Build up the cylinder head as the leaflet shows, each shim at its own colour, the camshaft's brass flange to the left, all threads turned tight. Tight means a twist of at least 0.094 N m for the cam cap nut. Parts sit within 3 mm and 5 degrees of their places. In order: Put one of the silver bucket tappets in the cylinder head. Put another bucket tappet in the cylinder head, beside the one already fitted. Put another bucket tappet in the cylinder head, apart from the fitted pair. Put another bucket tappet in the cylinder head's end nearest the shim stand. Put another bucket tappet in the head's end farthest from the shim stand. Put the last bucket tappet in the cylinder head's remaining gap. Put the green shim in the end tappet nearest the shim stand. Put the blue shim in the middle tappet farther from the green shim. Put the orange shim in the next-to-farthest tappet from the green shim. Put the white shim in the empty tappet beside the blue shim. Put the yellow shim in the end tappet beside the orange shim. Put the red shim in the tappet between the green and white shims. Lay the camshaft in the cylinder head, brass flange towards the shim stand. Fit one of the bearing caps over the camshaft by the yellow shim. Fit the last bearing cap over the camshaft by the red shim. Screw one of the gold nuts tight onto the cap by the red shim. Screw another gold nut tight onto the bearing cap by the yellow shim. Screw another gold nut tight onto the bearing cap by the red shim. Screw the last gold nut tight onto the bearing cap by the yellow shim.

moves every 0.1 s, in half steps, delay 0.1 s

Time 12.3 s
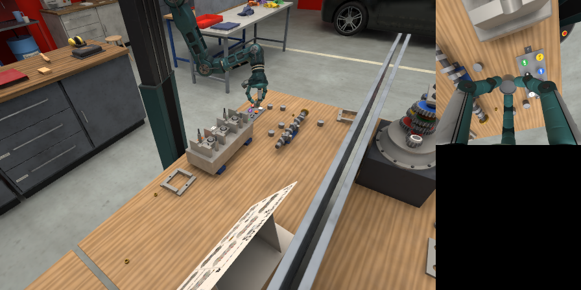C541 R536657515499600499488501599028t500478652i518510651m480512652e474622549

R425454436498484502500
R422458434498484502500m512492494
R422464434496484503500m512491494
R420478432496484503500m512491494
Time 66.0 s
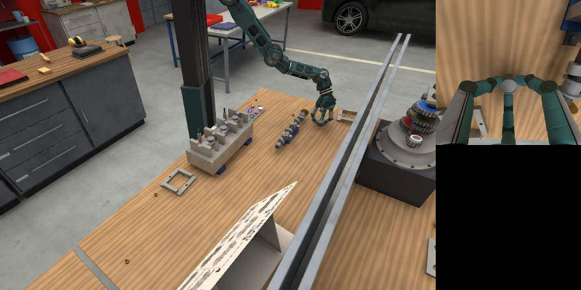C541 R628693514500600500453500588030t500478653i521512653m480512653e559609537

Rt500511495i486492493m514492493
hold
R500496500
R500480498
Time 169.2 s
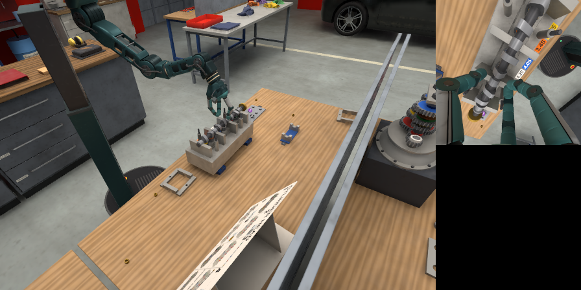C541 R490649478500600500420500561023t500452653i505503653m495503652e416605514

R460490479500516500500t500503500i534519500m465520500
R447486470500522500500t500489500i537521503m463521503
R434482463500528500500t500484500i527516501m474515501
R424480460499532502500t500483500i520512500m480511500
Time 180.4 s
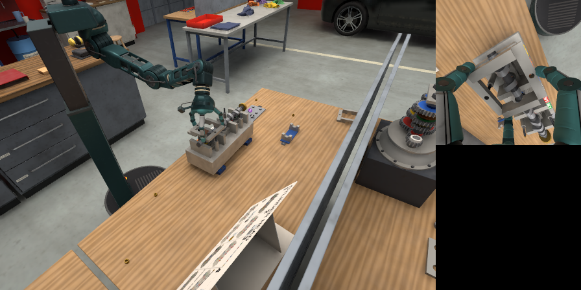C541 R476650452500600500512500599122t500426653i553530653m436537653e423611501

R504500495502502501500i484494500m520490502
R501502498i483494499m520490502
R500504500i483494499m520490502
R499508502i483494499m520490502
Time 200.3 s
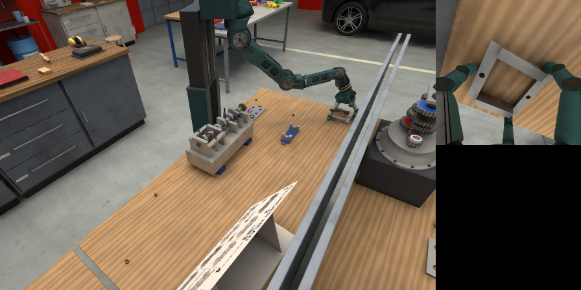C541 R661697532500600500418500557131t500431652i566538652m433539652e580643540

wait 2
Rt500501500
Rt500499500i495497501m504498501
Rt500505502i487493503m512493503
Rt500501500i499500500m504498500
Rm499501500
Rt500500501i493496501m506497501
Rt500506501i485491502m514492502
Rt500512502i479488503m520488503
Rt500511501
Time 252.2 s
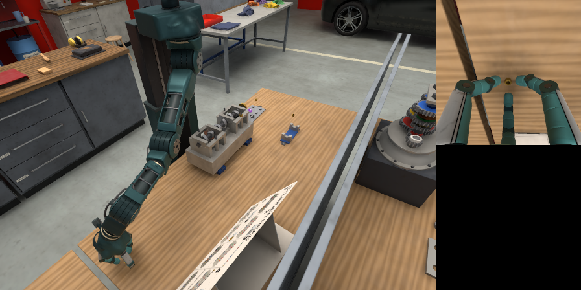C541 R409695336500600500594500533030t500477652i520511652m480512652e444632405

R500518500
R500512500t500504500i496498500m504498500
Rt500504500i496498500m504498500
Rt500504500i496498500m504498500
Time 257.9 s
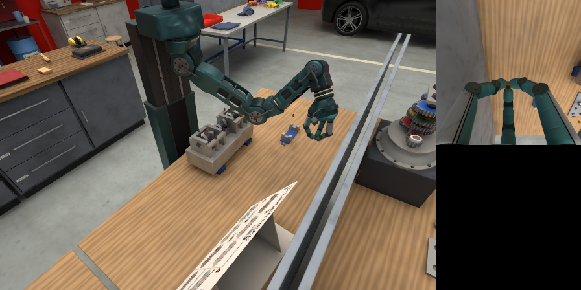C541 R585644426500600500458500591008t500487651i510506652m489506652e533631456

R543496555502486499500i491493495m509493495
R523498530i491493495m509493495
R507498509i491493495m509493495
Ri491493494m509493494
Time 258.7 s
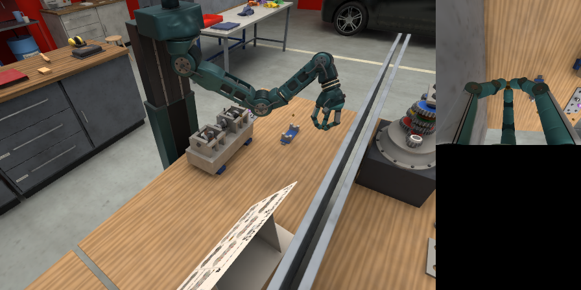C541 R593643436500600500451500587008t500487651i510506652m489506652e535629460

Ri491493495m508492495
Ri491493494m509492495
Ri491493494m509492495
R498502501i491493494m509492494
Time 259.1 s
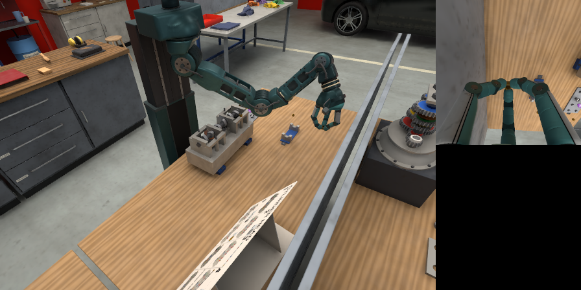C541 R593643436500600501451500587008t500487651i510506652m489506652e535629460

Ri491493494m509492494
R500500500i491493494m509492494 B498500499
Ri491493495m508492495 B493500494
Ri491493495m508492495 B485500486
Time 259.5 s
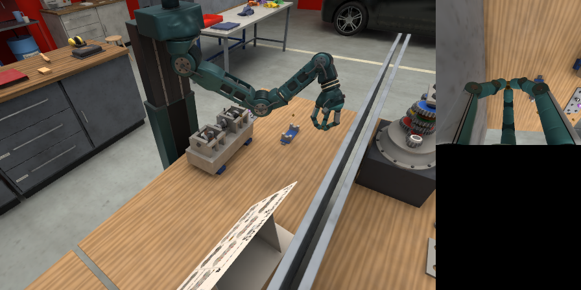C541 R592643436500600501451500587008t500487651i510506652m489506652e534629461

Ri491493495m508492495 B476500478
R494496502i491492494m508492494 B468501471
Ri491492494m508492494 B462501463
Ri491492494m508492494 B455502459
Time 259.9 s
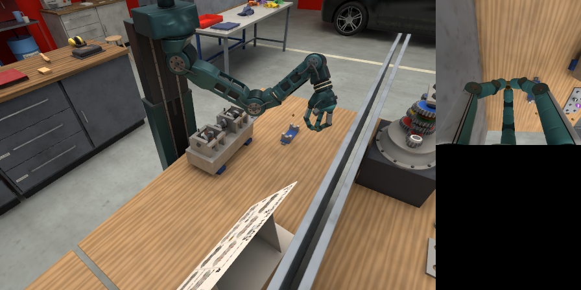C541 R581643435500600501457500590008t500487651i510506652m489506652e523629464

Ri491492494m508492495 B449502454
R499498501i491492494m508492495 B444503450
Ri491492494m508492495 B439503446
Ri491492495m508492495 B435504443
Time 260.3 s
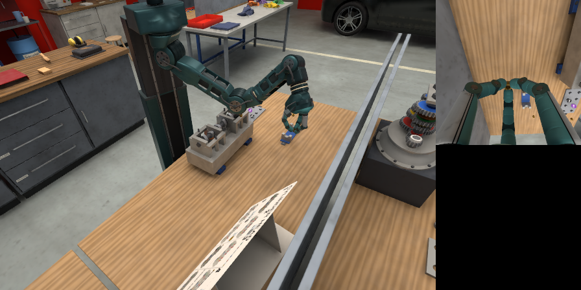C541 R558643434500600501471499596008t500487651i510506652m489506652e504629472

Ri492492495m508492495 B432504441
Ri492492495m508492495 B430504440
Ri491492494m508492495 B429504439
Ri491492494m508492495 B429505438
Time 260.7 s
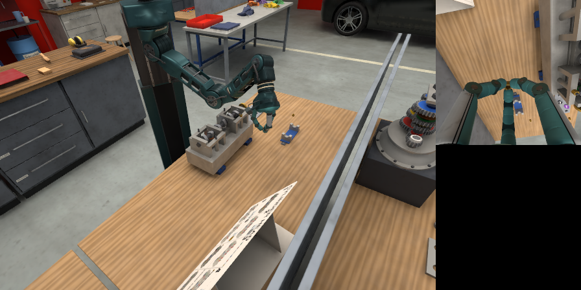C541 R528643440500600501488499599008t500487651i510506652m489506652e482629486

R500500500499500502500i491492494m508492495 B430505439
Ri492492494m508492494 B432504442
Ri492492494m508492494 B435504446
Ri492492495m508492495 B438504447
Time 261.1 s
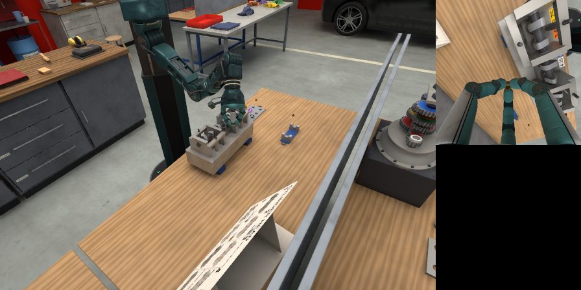C541 R499643450500600500507500600008t500487651i510506652m489506652e463629504

R503502499i492492495m508492495 B442503451
Ri492492495m508492495 B447503457
Ri491492495m508492495 B453503461
Ri491492495m508492495 B460502466
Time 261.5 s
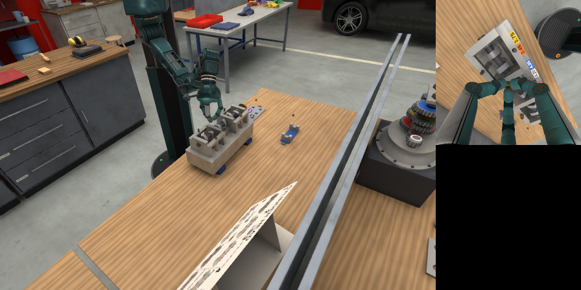C541 R477643463500600500522500598008t500487651i510506652m489506652e450629521

R503502496t500508497i491492494m508492495 B468502474
Ri492492494m508492495 B475501480
Ri492492494m508492495 B482501486
R502502498i492492494m508492495 B490501492
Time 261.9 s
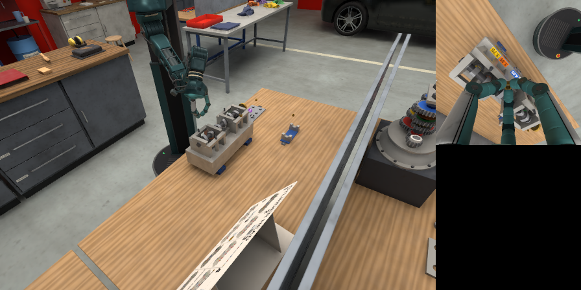C541 R467643471500600500530500596008t500487652i510506652m489506652e445629530

Ri492492494m508492495
Ri492492495m508492495
Ri492492495m508492495
Ri492492495m508492495
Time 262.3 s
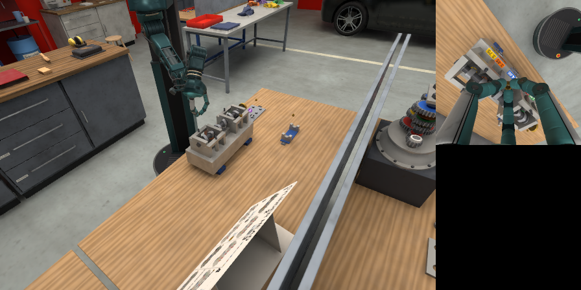C541 R467643472500600500530500595008t500487652i510506652m489506652e445629531

Ri491492494m508492495
Ri491492494m508492495
Ri491492495m508492495
Rt500508496i492492495m508492495
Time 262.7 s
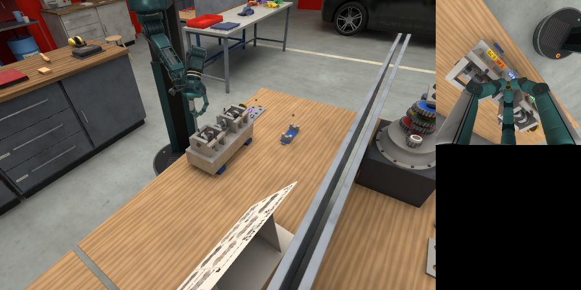C541 R466643472500600500530500595008t500487652i510506652m489506652e445629530

Ri492492495m508492495
Ri491492494m508492495
R501500492i491492494m508492495 B500500500
R500502474500502500500i491492494m508492495
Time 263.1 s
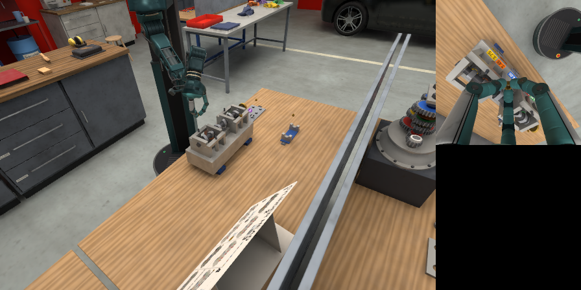C541 R466643471500600500531500595008t500487652i510506652m489506652e445628530

R502508454500504500500i492492494m508492495
R503516442500506500500i492492494m508492495
R503524448498506500500i492492495m508492495
R503530470498504498500i492492495m508492495
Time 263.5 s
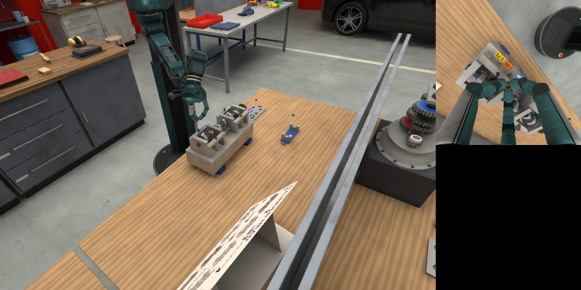C541 R467647460499600501534500594008t500487652i510506652m489506652e445622526

R501528490i492493495m508492495
R500514498i491492495m508492495
Ri491492495m508492495
Ri491492495m508492495
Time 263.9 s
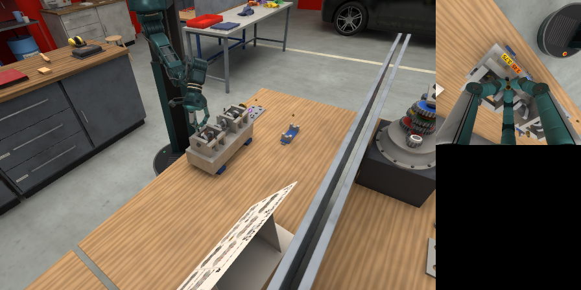C541 R467650459500600500535500594008t500488652i510506652m489506652e444623526

Ri492492494m508492495
R500500500500502502500i492492494m508492495
R500502498500502504500i492492494m508492495
R500504496i492493495m508492495
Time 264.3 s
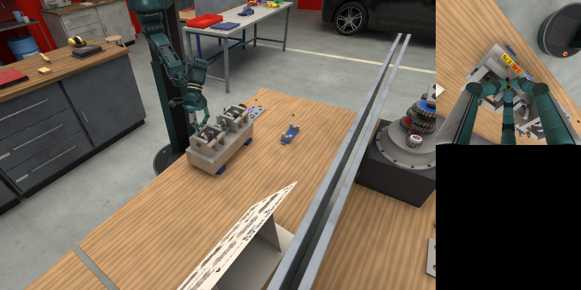C541 R467650459499600500536500593008t500488652i510506652m489506652e444623526

R500506498i492493495m508492495
R500506498i492493495m508492495
R500508500i492493495m508492495
R500510500i492493495m508492495
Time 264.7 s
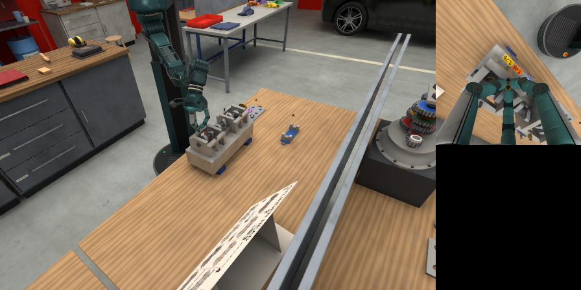C541 R467652458499600500536501593008t500488652i510506652m489506652e444623526

R500510502i492493495m508492495
R500510500i492493495m508492495
R500508500i492493495m508492495
R500506500i492493495m508492495
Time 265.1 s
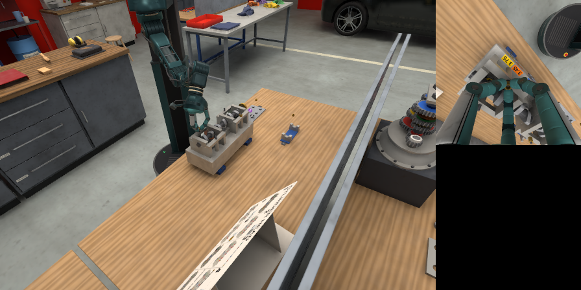C541 R467654458498600500536501593008t500488652i510506652m489506652e444624527

Rt500507496i493494496m506493496
Ri493494495m506493496
Ri493493495m506493496
Ri492493495m507493496
Rt500504498i496496498m504496498
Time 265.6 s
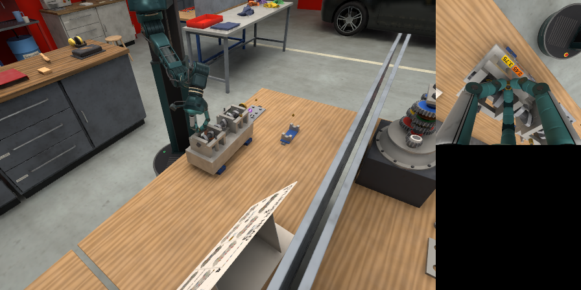C541 R467654458499600500536501593009t500487651i511506652m489506652e444624527

R500500500500500498500t500501500i499500500m500499500
R500500502500488498500t500499500i501500500m499500500
R500502502500466498500t500498500i501501500m499501500
R500502500500450500500i502501500m498501500
R500500500500446500500t500498500i502501500m497502500
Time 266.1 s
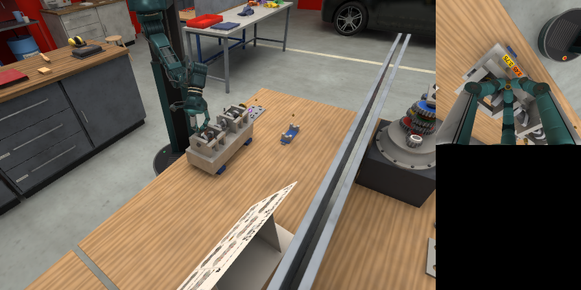C541 R467655459500600500520500598012t500485652i512507652m488507652e442627527

R500500496500456500500t500497500i502501500
R499500486500476500500
R507500485t500500499
R526500496
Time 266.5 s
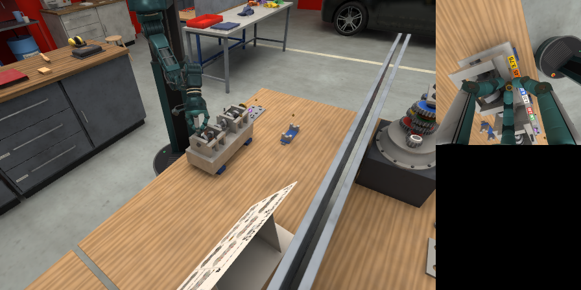C541 R467654457499600500493500600018t500482652i515508653m485509652e440627526

R529500517t500501500i500500499
R513500537
R490502539i493496497
R464500521i496498498
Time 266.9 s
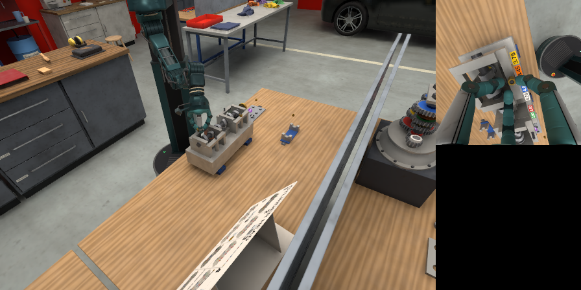C541 R470654461500600500494500600019t500483652i517510653m485509652e441631529

R454502496t500501500i499500500
R451504469t500505498i501501500
R471502461t500508497
R511496463500502498500m499500500
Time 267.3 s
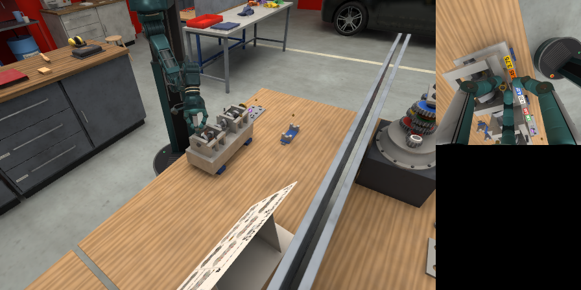C541 R463655458500600501493499600023t500483652i516509652m479512654e438629527

R541498474t500500499
R550502499t500499500m509495496
R534502525m505497498
R510502549t500499501m501499500
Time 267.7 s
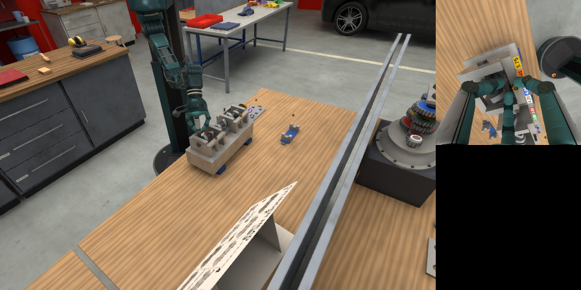C541 R470654455499600500494500600023t500483651i521512653m484509652e441626526

R490500549i493496499
R468500525i495497499m499501501
R456502494i499499500
R453504468t500507498
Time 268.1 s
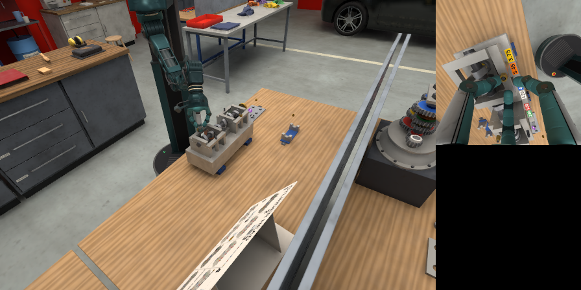C541 R468654462501600499493502600024t500475654i516509652m484509652e439632529

R476502460t500509497
R513496463t500503499
R540498476t500500499
R548502500t500499500m508495496
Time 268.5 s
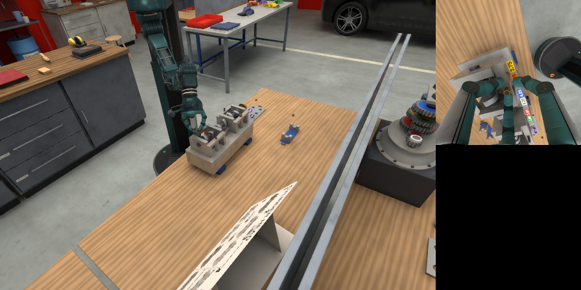C541 R466654455501600500494500600023t500483652i516509652m479512654e440625525

R532504527t500499501m504498498
R510502549t500499501m501500500
R488500547i493496497
R468500525
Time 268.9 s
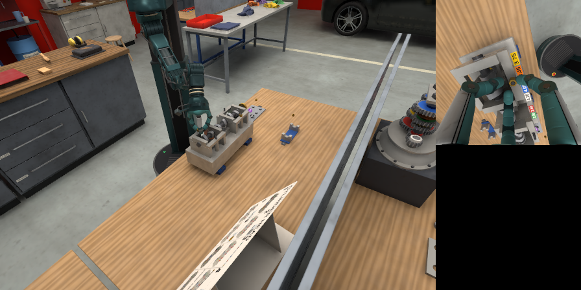C541 R469654462501600499494501600023t500479653i517510653m484509652e441631529

R458502496t500502499i499499500
R455504468t500507498
R476502460t500509497
R513496463t500503499
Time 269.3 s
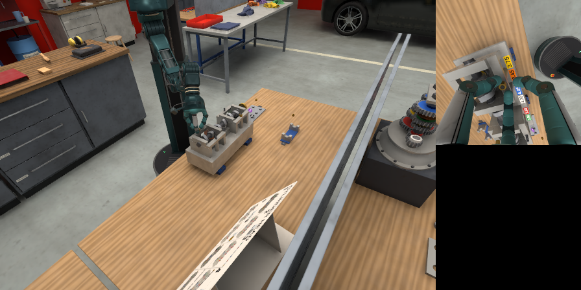C541 R463655458501600501494499600025t500482653i516509653m478512655e438629527

R538500475t500500499
R548502500t500499501m508495497
R534502527t500499500m503498498
R510500549m501500499
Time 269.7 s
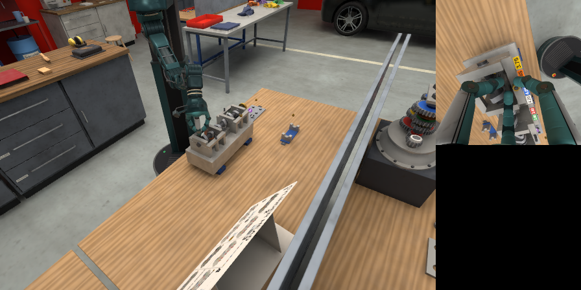C541 R470655456500600500494500600025t500482652i523513655m484509652e441626527

R488500549i493496497
R468500525
R458504494i499499499
R455504468t500507498
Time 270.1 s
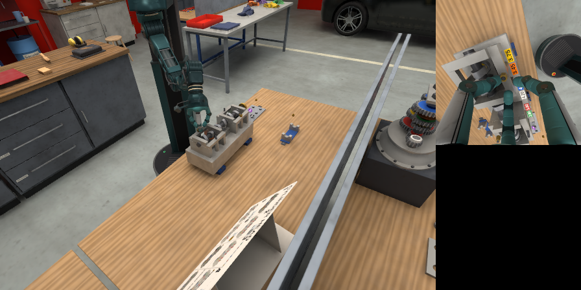C541 R468654462501600499493501600025t500474654i516509652m484509652e439632529

R476502460t500508498
R513496463t500503499
R538498475t500499500
R546502500m508496498
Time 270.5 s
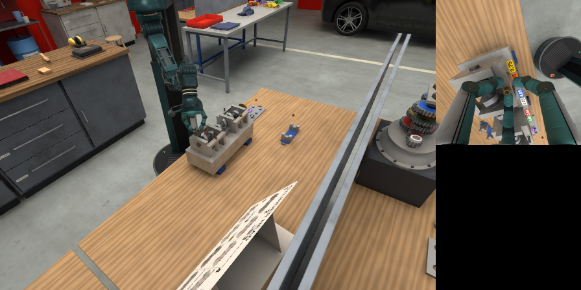C541 R466654455501600500494500600023t500482652i516509652m479512654e440625525

R534504527m503498499
R510502549m501500500
R488500547
R468500525i496498499
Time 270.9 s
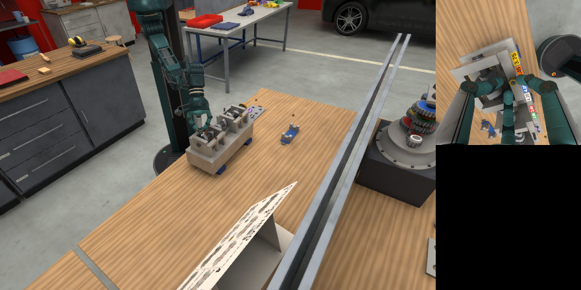C541 R470655461500600500494500600023t500480652i518510653m484509652e441631529

R458502494t500503499i499499500
R457504468t500508498
R478500460t500509497
R515498463t500503499
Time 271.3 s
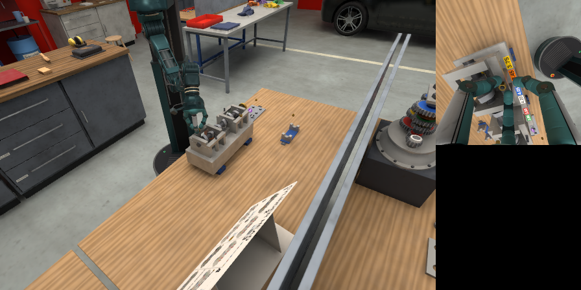C541 R463655458500600501494500600023t500481652i516509652m481511653e437629527

R540500476t500499500
R546502500m508496497
R532502527m503498499
R510500549m501500500
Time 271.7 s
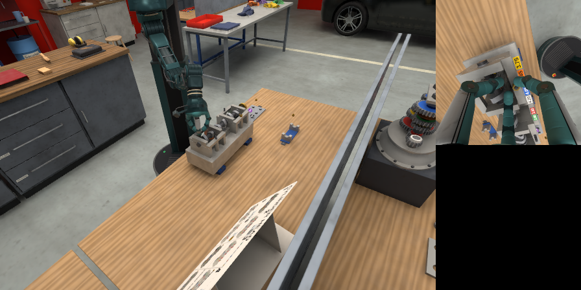C541 R470655456500600500494500600025t500481652i522513654m484509652e441626527

R488500547
R468500525i496498498
R458504496i499499500
R455506470t500507498
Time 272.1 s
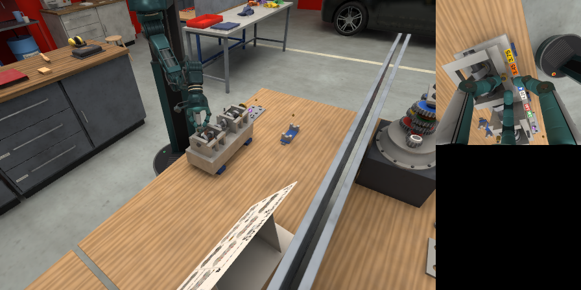C541 R468654462501600498493502600026t500474654i516509652m484509652e439632529

R478502460t500509498
R515496463t500503499
R540498476
R548502498t500499501m507496497
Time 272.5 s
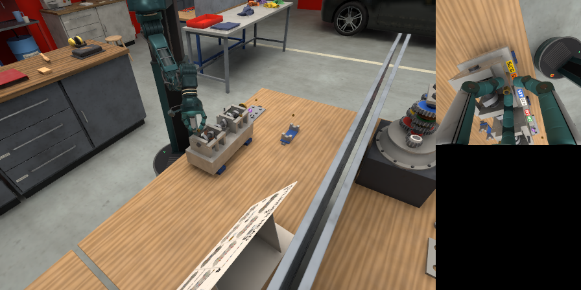C541 R467654455500600500494500600022t500482652i516509653m481511653e440626525

R532504525t500499501
R510502549m501500499
R488500547i493496497
R468500523m499500501
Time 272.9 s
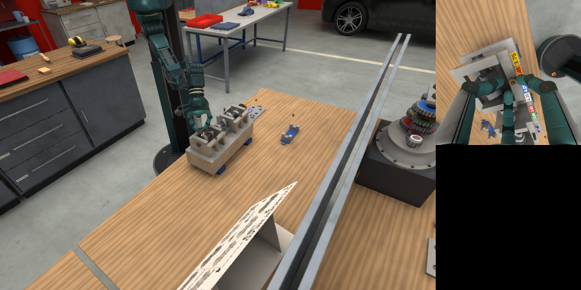C541 R469654462501600499494501600023t500479654i517510653m484509652e441631529

R458504494t500502499i499499499
R459504470t500506497
R481500468t500508497
R512498479t500503499
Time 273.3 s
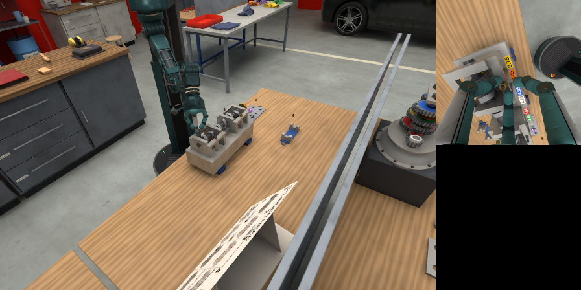C541 R464655459500600500494500600023t500480652i516509652m481511654e438630527

R527500492t500500501m504498498
R520502504t500499500m505497497
R505502510t500499500
Rm501500500
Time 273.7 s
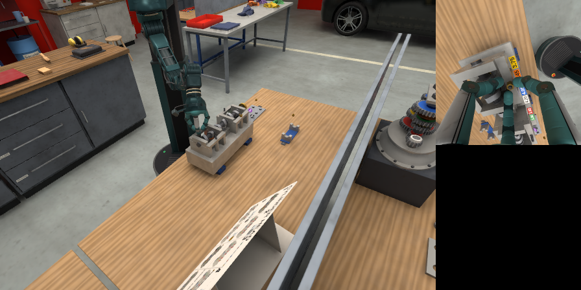C541 R468655458500600500494500600021t500481652i516509652m484510652e439629527

hold
hold
hold
hold
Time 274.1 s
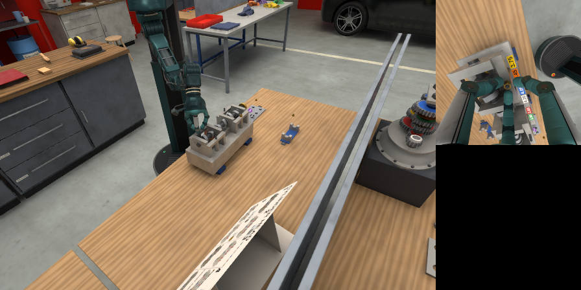C541 R467655459500600500494500600021t500481652i516509652m484509652e439629528

R501500490
R502498482
R517498489
R532500507
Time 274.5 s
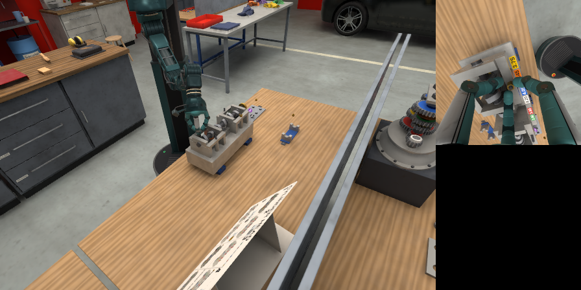C541 R468655456500600500494500600022t500481652i517510652m484509652e440627526

R520500528i499500500
R498502544
R473502532i494497498
R457502506i498499499
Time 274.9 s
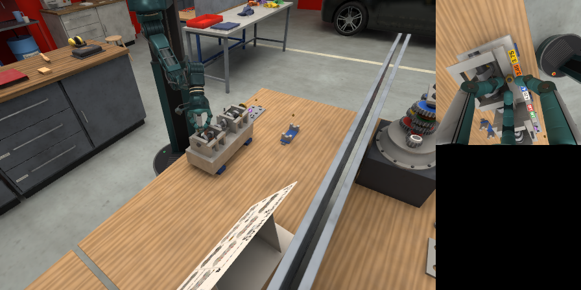C541 R469654462501600499494501600023t500478653i517510653m485509652e440632530

R454504478
R463506462t500507498
R502500460
R533498467t500501500
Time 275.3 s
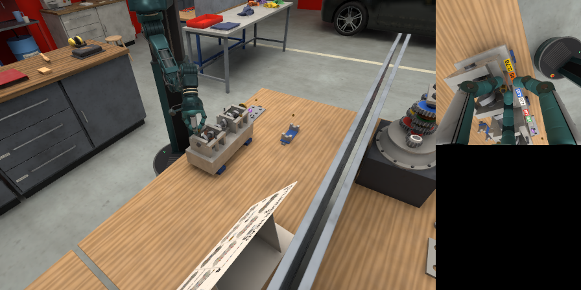C541 R463655458501600501494499600025t500481652i516509652m478513654e438628526

R545502488t500499500m507496497
R541502518m505497498
R516500542m501499499
R499502554i495497499
